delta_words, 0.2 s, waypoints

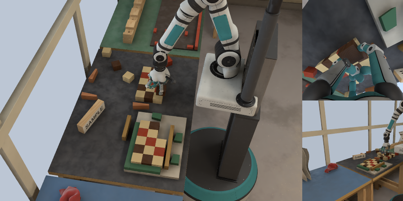R 37 1360 1272, 0 100 1, -99 0 16, 39, tips 0 28 100, 31 -9 150, 16 22 109, -16 22 109, -31 -9 150. Base. Camera 1467, -1 76 66, 100 1 0

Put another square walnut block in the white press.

R left 3 up 2 near 66 tipnear 1 close 1t500500500i492501498m500500500r500500500l508501498 B500500500
